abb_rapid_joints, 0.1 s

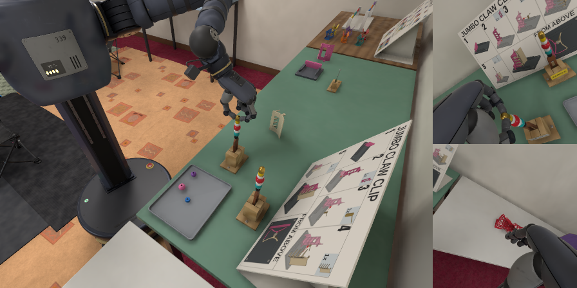R joints 114 67 -76 114 -94 94 -133, 477 -294 385, 0 0 -100, 100 0 0, 96, tips 15 -12 123, 21 106 124, 4 106 125, -13 107 122, -28 104 102. L joints 118 59 -122 114 62 -72 86, 548 312 179, -1 0 -100, -90 -44 0, 3, tips 18 -34 106, 18 -58 108, 7 -45 62, -10 -43 56, -22 -41 51. Torso joints 635. Base. Camera 903 -51 584, -56 44 -70, 63 77 -1
T_ROB_R: MoveAbsJ [114.4,66.6,-76.1,113.9,-93.5,94.1,-133.4], vmax, fine, tool0;
T_ROB_R: g_MoveTo 96.0;
T_ROB_R: Set_thumb [15.0,-12.0,123.1];
T_ROB_R: Set_index [21.1,105.6,124.2];
T_ROB_R: Set_middle [4.0,106.3,125.3];
T_ROB_R: Set_ring [-12.5,106.7,121.6];
T_ROB_R: Set_little [-28.1,104.4,102.2];
T_ROB_L: MoveAbsJ [118.1,58.7,-122.1,113.8,62.4,-72.0,86.2], vmax, fine, tool0;
T_ROB_L: g_MoveTo 2.8;
T_ROB_L: Set_thumb [18.4,-33.8,106.0];
T_ROB_L: Set_index [18.3,-58.0,108.1];
T_ROB_L: Set_middle [6.8,-45.2,62.4];
T_ROB_L: Set_ring [-9.8,-42.7,56.1];
T_ROB_L: Set_little [-21.7,-41.5,51.0];
Set_torso [634.7];
Set_base [0.0,0.0,0.0];

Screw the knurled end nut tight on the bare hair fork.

T_ROB_R: MoveAbsJ [114.4,66.6,-76.1,113.8,-93.6,94.1,-133.5], vmax, fine, tool0;
T_ROB_L: MoveAbsJ [117.9,63.7,-121.4,114.0,63.6,-62.2,68.6], vmax, fine, tool0;
T_ROB_L: g_MoveTo 0.0;
T_ROB_L: Set_thumb [18.5,-40.1,103.6];
T_ROB_L: Set_index [19.5,-51.2,105.1];
T_ROB_L: Set_middle [6.8,-44.4,62.9];
T_ROB_L: Set_ring [-9.9,-42.9,55.8];
T_ROB_L: Set_little [-21.1,-40.6,51.7];
Set_base [0.2,-0.1,0.0];
